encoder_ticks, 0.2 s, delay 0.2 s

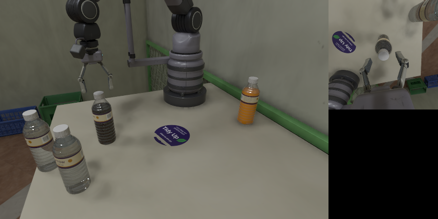R joints 58 39 105 0 36 -58, 233 -371 940, 0 0 -100, 0 -100 0, 62. Camera 796 -336 1142, -85 25 -47, 29 96 -2
2706,2494,3247,2047,2452,1391,62

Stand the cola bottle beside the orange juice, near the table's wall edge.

2706,2519,3250,2047,2424,1391,62
